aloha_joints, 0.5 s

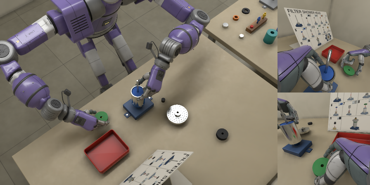R joints -43 92 56 104 139 -37 -19, 454 -293 27, -17 62 -76, 97 25 0, 42, tips 15 7 124, 15 85 126, 6 43 68, -10 41 60. L joints 101 26 -64 105 72 -58 56, 494 -116 128, -32 -56 -77, -87 50 0, 36, tips 15 -11 125, 15 -81 126, 6 -44 72, -10 -40 64. Torso joints 312. Base. Camera 1044 -469 1142, -45 29 -84, 57 82 -2
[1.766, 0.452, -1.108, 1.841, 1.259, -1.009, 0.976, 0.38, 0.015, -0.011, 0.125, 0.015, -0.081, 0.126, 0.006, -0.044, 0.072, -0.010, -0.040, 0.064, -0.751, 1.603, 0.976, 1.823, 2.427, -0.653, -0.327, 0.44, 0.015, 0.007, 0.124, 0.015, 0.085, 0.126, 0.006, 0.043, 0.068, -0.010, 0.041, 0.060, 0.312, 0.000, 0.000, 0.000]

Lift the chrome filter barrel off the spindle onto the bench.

[1.832, 0.446, -1.095, 1.838, 1.307, -1.043, 0.999, 0.22, 0.015, -0.016, 0.124, 0.015, -0.074, 0.125, 0.006, -0.044, 0.067, -0.010, -0.040, 0.060, -0.724, 1.590, 0.993, 1.837, 2.388, -0.680, -0.271, 0.40, 0.015, 0.012, 0.124, 0.015, 0.083, 0.126, 0.006, 0.043, 0.074, -0.010, 0.041, 0.066, 0.312, 0.000, 0.000, 0.000]
